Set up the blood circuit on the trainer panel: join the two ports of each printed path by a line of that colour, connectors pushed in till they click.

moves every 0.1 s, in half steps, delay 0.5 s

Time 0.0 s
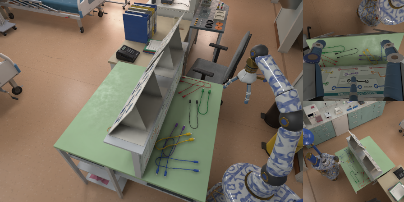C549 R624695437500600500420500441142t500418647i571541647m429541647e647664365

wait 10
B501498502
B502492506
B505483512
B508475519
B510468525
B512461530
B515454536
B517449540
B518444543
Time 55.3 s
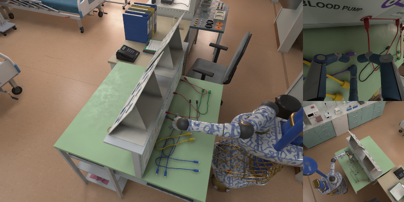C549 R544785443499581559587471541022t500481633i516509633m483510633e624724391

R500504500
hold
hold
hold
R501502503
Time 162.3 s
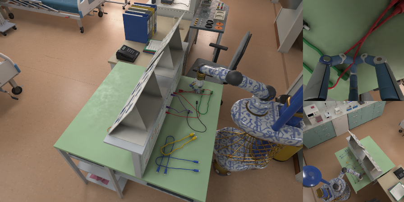C549 R597799537500600500494500600001t500491633i507505634m493504633e628702471

R500490500
R500482500
R500474500
R500478500
R500490500
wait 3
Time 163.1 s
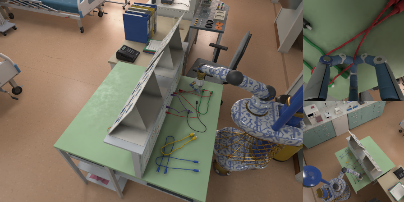C549 R597797537500600500494500600001t500491633i507505634m494504633e629701470

hold
R502496501
R504480500500502500500t500508495i489493491m509494493
R508464502500504500500i488493491
R510454503500504500500m510494493
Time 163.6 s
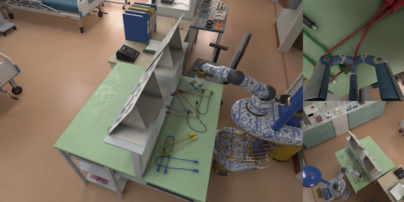C549 R597794537500600500494500600000t500491633i507505634m494504633e630699470

R511450504500504500500
R511446504500506500500m509494493
R513444505500506500500
R512442507500506500500
R512442512498508499500
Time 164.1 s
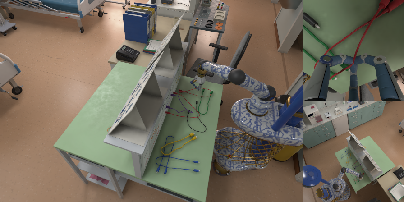C549 R598790537500600500496500600000t500492633i507505634m494504633e631697469

R509456528498512499500
R506478548501516498500
R500506558501518498500
R497532559500518500500
R501548549500516500500
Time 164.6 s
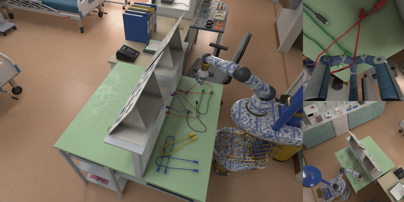C549 R602773539499600500502500600000t500492633i507505634m495504632e637690469

R504556535502512501500
R509558520502508501500
R514558508500506500500
R516554500
R515550498502502501500
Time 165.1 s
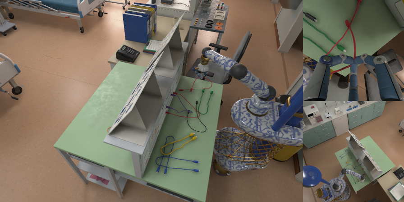C549 R602774552501600499517500599000t500492633i507505634m495504632e631696480

R514544497502502501500
R512540496500502500500
R512536496500502500500
R510532499t500508495
R507520500500502500500t500504496i493495493m504497495
